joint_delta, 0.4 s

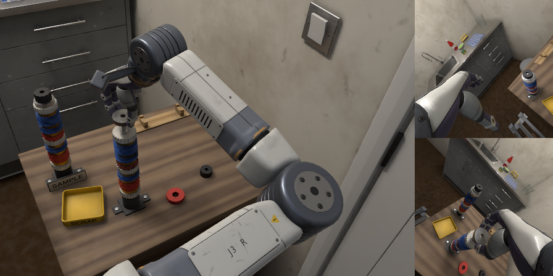R joints 80 69 -62 104 88 -72 5, 552 -319 306, 0 0 -100, 87 49 0, 35, tips 16 21 124, 24 71 125, 6 71 125, -10 42 56, -22 41 51. L joints 101 11 -70 78 62 -97 60, 625 -8 417, 0 0 -100, -100 0 0, 96, tips 15 12 123, 21 -106 124, 4 -106 125, -13 -107 122, -28 -104 102. Torso joints 650. Base. Camera -76 -297 828, 69 -23 -68, -25 -97 7

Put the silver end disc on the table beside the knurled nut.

R515522482431498507478485t501516497i499491498m500492497r500502499l500501500 L500500500501500500500500 B500500500
